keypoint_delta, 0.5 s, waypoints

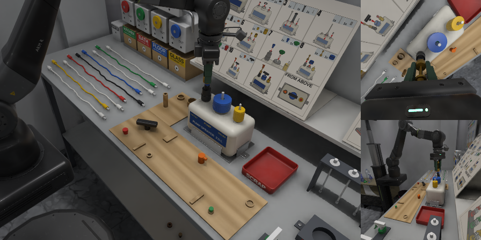R 92 515 825, 0 100 0, 2 0 -100, 25. Base. Camera 1510, 1 65 76, 100 -1 0

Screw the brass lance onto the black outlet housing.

R501515500499501495499501507
